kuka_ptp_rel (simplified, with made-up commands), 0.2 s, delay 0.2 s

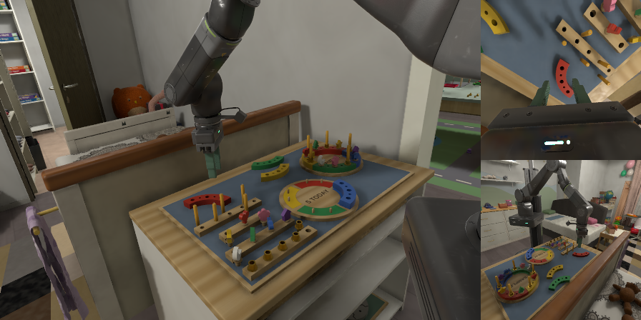R joints -65 67 61 0 53 -34, 382 547 112, 0 -1 -100, -99 -17 0, 45. Torso joints 421. Base. Camera -276 232 439, 87 32 -39, 31 -95 -9

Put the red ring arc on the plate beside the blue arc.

PTP_REL {A1 -0.46, A2 2.64, A3 -1.77, A4 -0.42, A5 -0.82, A6 -1.03}
